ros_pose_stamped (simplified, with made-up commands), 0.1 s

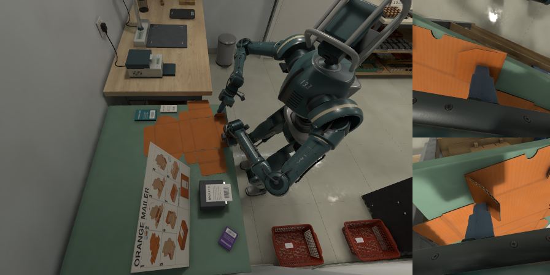R 404 -127 53, 38 22 -90, -12 97 19, 0. L 385 66 19, 2 -23 -97, -11 97 -24, 0. Base. Camera 595 600 901, -9 -54 -84, -99 9 5
right_pose: {position: {x: 0.4039, y: -0.1270, z: 0.0530}, orientation: {x: -0.039, y: 0.973, z: 0.107, w: 0.199}}
right_gripper: {position: 0.0000}
left_pose: {position: {x: 0.3848, y: 0.0663, z: 0.0187}, orientation: {x: -0.055, y: 0.991, z: -0.119, w: 0.006}}
left_gripper: {position: 0.0000}
base: {forward: 0.0000, left: 0.0000, turn_left: 0.000}

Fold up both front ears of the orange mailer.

right_pose: {position: {x: 0.4016, y: -0.1043, z: 0.0315}, orientation: {x: -0.036, y: 0.971, z: 0.128, w: 0.198}}
left_pose: {position: {x: 0.3846, y: 0.0656, z: 0.0139}, orientation: {x: -0.055, y: 0.991, z: -0.120, w: 0.003}}
left_gripper: {position: 0.0014}
base: {forward: 0.0000, left: -0.0001, turn_left: 0.000}
